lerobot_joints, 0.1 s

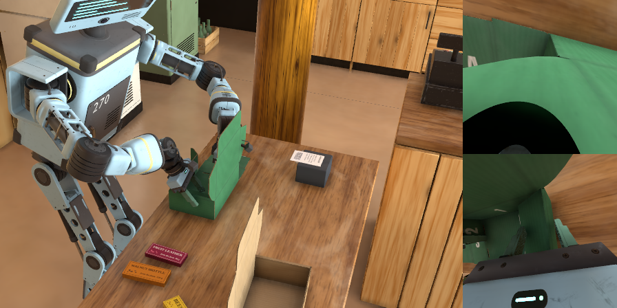R joints 99 37 -110 115 39 -58 96, 484 -104 69, 49 21 -85, 8 -98 -19, 57. L joints 82 26 -84 86 73 -85 61, 475 125 16, -11 0 -99, 3 -100 0, 2. Torso joints 470. Base. Camera 1094 -1428 1148, -30 79 -53, 93 37 4
{"right_j1.pos": 99.1, "right_j2.pos": 36.7, "right_j3.pos": -109.8, "right_j4.pos": 114.9, "right_j5.pos": 39.0, "right_j6.pos": -57.8, "right_j7.pos": 95.6, "right_grip.pos": 52, "left_j1.pos": 82.0, "left_j2.pos": 26.4, "left_j3.pos": -84.2, "left_j4.pos": 85.5, "left_j5.pos": 72.5, "left_j6.pos": -85.3, "left_j7.pos": 60.8, "left_grip.pos": 2, "t1.pos": 470.0, "forward.pos": 0.0, "left.pos": 0.0, "turn_left.pos": 0.0}

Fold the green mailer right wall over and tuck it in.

{"right_j1.pos": 96.6, "right_j2.pos": 32.8, "right_j3.pos": -111.0, "right_j4.pos": 111.9, "right_j5.pos": 36.6, "right_j6.pos": -62.0, "right_j7.pos": 96.6, "right_grip.pos": 42, "left_j1.pos": 82.2, "left_j2.pos": 25.8, "left_j3.pos": -83.6, "left_j4.pos": 83.7, "left_j5.pos": 74.8, "left_j6.pos": -86.6, "left_j7.pos": 59.2, "left_grip.pos": 0, "t1.pos": 469.5, "forward.pos": 0.0, "left.pos": 0.0, "turn_left.pos": 0.0}
